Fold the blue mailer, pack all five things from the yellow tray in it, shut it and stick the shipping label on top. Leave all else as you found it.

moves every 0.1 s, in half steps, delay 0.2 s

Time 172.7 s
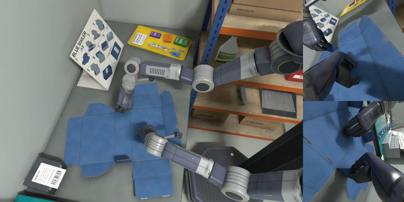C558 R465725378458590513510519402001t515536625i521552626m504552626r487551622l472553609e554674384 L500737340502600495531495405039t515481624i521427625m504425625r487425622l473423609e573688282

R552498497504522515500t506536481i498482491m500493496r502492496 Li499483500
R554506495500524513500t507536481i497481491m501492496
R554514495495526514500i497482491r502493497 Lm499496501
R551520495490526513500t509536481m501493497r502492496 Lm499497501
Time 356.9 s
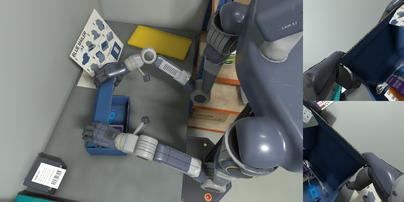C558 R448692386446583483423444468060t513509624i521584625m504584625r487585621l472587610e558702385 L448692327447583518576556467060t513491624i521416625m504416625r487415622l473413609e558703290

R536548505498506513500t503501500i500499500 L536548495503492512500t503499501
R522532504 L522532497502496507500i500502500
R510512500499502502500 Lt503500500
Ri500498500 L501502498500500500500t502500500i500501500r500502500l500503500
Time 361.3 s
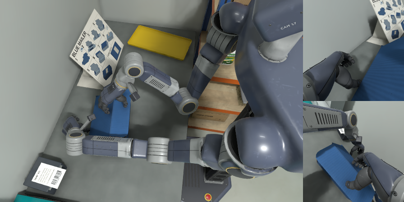C558 R463692357505600500405505470060t515509625i521584626m504584625r487585621l472587610e537692367 L420724352515592537580510441058t515489624i521416625m504416625r488416622l473413609e508682309

R514534501500500537500t500502500 Lt500504500
R506536502499500534500
R496538502498500529500t499504500 Lt500504500
R484536501500500517500
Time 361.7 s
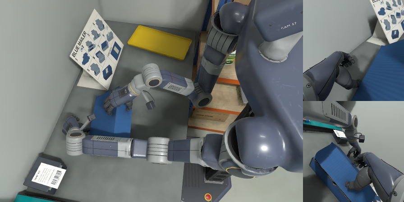C558 R465698357479598501407480470062t516507625i521584625m504584625r487585621l472587610e556701380 L420724352515592537580510441058t515489624i521416625m504416625r488415622l473413609e508682309

R473534500500500503500t498506500 Lt501505500
R477532500499500502500
R490534500500500510500t499506500
R506538502500500520500t499506500 Lt501505500
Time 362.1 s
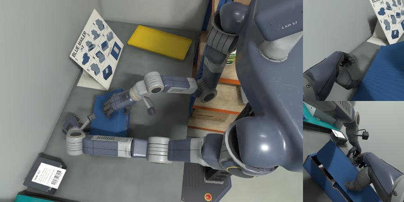C558 R462705357471596501409472470062t516507624i521584625m504584625r487585621l472587610e563703388 L420723353515592537580511441059t514489624i521416625m504416625r488415622l473413609e508682309

R518540503501500528500t499507500
R517530500500500523500
hold
Ri501496501
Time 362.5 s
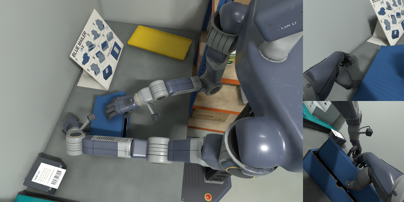C558 R463713357457590501414459470061t515509624i521587625m504584625r487585621l472587610e571703398 L420724352515592537580511441060t514491624i521416625m504416625r488415622l473413609e508682309

R501502498 Lt502504500
Ri501495501
hold
R510500503500500493500i500494500
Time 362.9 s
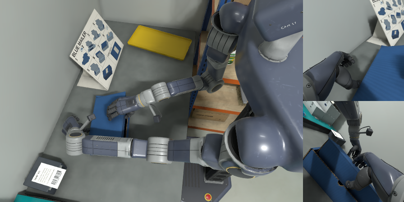C558 R463713357455589501414458471061t515509624i521587626m504584625r487585621l472587610e573702401 L419724352515592537580511441060t515491624i521416625m504416625r488415622l473413609e508682309

R525494506499500482500 Lt502503500
R535496506501498476500t498506500i500492500
R539504504501498476500t499504500i500491500 L503496500
R536512502500500480500t500497500 L497472488t500499500
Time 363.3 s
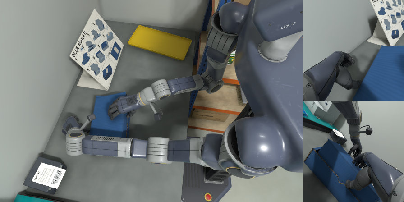C558 R466712358463593500411464471059t515512624i521588626m504585625r487585621l472587610e573702401 L420724352515592537580510441062t516493625i521416625m504416625r488415622l473413609e508682309

R533520499499500484500t501496500i500493499 L488438473
R526530499500500487500t501496500 L489434452500494513500t499498500
R518536499502500491500 L501456431502484527500t499498500e543540492
R513528500502500494500 L513478415502478534500
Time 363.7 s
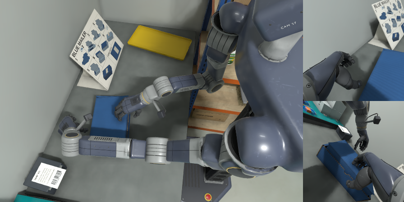C558 R474716359476597500407477471057t515511624i521582625m504584625r487585621l472587610e573702401 L417715348513592537581512442062t516493625i521416625m504416625r488415622l473413609e507681308

R506510499i500499500 L518486406501476538500
R496474505 L517492403503476540500
R489438514i500500501 L517496403503478540500
R473434532502490494500i500503501 L514504404502476541500
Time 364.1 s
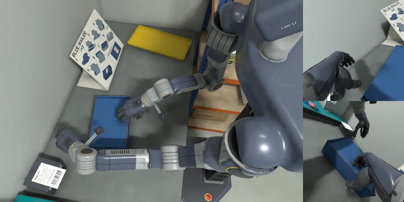C558 R476720359480598501406481471057t515510624i521580625m504584625r487585621l472587610e574702403 L419710330482591538583535456061t515491625i521416625m504416625r488415622l473413609e520691305

R456458549505474486500i500504500 L513514405502476541500
R444476558508464483500 L514526408502476541500
R436484562509462482500 L511538411503474542500
R436488562508462483500 L509548417503474540500e543508499
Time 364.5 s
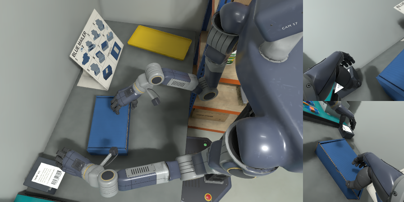C558 R470709365484599501409486462059t515510624i521583626m504584625r487585621l472587610e565703391 L420711312453582534576557469060t515491625i521416625m504416625r488415622l473413609e536700299

R441488559508464483500 L507552423503476537500e518502509
R441490559508464483500 L507542443500482530500
R437490561508462483500 L505522469499488514500
R447490551506470485500 L502504494499496504500
